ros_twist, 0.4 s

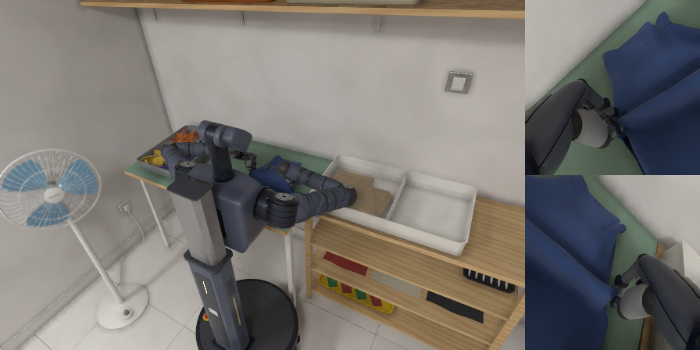R 509 -11 790, 2 1 -100, 99 12 2, 0, tips 7 48 120, 22 45 124, 4 64 123, -13 52 122, -28 54 109. L 506 232 821, 2 0 -100, -100 1 -2, 0, tips 17 -37 124, 22 -52 126, 4 -52 126, -13 -47 122, -27 -49 109. Base. Camera -640 -687 1880, 64 48 -60, 54 -84 -9

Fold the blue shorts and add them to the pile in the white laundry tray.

right_twist: {linear: {x: 0.001, y: 0.000, z: 0.005}, angular: {x: 0.00, y: 0.00, z: 0.00}}
right_gripper: {position: 0.056}
right_thumb: {thumb_x: -0.006, thumb_y: -0.132, thumb_z: 0.022}
right_index: {index_x: 0.006, index_y: 0.120, index_z: 0.020}
right_middle: {middle_x: 0.000, middle_y: 0.051, middle_z: 0.005}
right_ring: {ring_x: 0.000, ring_y: 0.082, ring_z: 0.001}
right_little: {little_x: 0.000, little_y: 0.076, little_z: 0.003}
left_twist: {linear: {x: 0.000, y: 0.000, z: 0.000}, angular: {x: 0.00, y: 0.00, z: 0.00}}
left_gripper: {position: 0.000}
left_thumb: {thumb_x: 0.001, thumb_y: -0.004, thumb_z: -0.001}
left_index: {index_x: 0.000, index_y: 0.004, index_z: 0.000}
left_middle: {middle_x: 0.001, middle_y: 0.003, middle_z: 0.002}
left_ring: {ring_x: 0.000, ring_y: 0.000, ring_z: 0.000}
left_little: {little_x: 0.000, little_y: 0.000, little_z: 0.000}
cmd_vel: {linear: {x: 0.000, y: 0.000}, angular: {z: 0.000}}
